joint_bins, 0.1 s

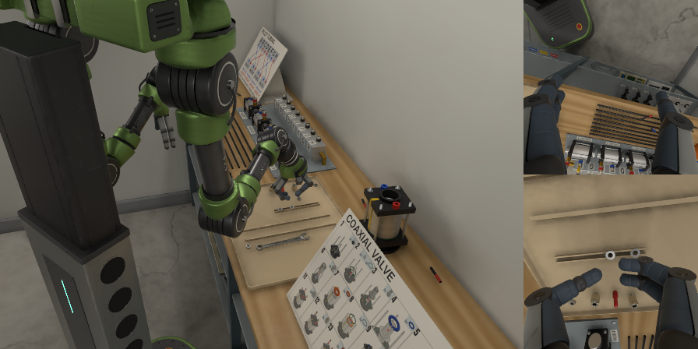R joints -16 6 95 -32 -76 -126, 539 -146 910, 0 0 -100, -80 60 0, 21, tips 0 -20 129, 12 18 130, -12 19 131. L joints 7 -6 130 -34 -99 -135, 414 321 1040, 0 0 -100, 42 91 0, 126, tips 0 75 145, 12 -74 147, -12 -74 147. Torso joints 735. Base. Camera -461 -785 1780, 66 51 -55, 61 -79 1

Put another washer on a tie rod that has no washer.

128 128 123 127 132 131 42 128 128 128 128 128 128 128 128 128 128 128 128 128 128 128 255 128 128 128 128 128 128 128 128 128 128 128 128 128
